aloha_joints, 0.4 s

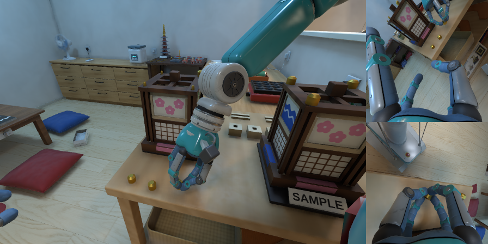R joints 69 68 -106 122 77 -28 64, 319 -206 35, -1 46 -89, 100 5 2, 10, tips 0 -6 122, 10 0 119, 0 18 122, -16 0 120. L joints 66 51 -101 107 -120 -11 -84, 403 37 105, 17 -91 -37, -98 -19 0, 28, tips 0 21 123, 95 0 110, 0 -21 123, -92 0 112. Torso joints 473. Base. Head -41 30. Camera 145 -59 311, 66 -57 -50, -65 -76 0
[1.157, 0.889, -1.759, 1.868, -2.100, -0.198, -1.471, 0.22, 0.000, 0.021, 0.123, 0.095, 0.000, 0.110, 0.000, -0.021, 0.123, -0.092, 0.000, 0.112, 1.213, 1.185, -1.856, 2.133, 1.338, -0.491, 1.109, 0.08, 0.000, -0.006, 0.122, 0.010, 0.000, 0.119, 0.000, 0.018, 0.122, -0.016, 0.000, 0.120, 0.473, 0.000, 0.000, 0.000, -0.711, 0.522]

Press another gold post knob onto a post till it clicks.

[1.157, 0.889, -1.760, 1.868, -2.101, -0.198, -1.470, 0.22, 0.000, 0.021, 0.123, 0.097, 0.000, 0.108, 0.000, -0.021, 0.123, -0.095, 0.000, 0.109, 1.164, 1.176, -1.863, 2.096, 1.371, -0.419, 1.033, 0.00, 0.001, 0.000, 0.118, 0.009, 0.000, 0.118, 0.003, 0.007, 0.117, -0.012, -0.003, 0.119, 0.473, 0.000, 0.000, 0.000, -0.710, 0.522]
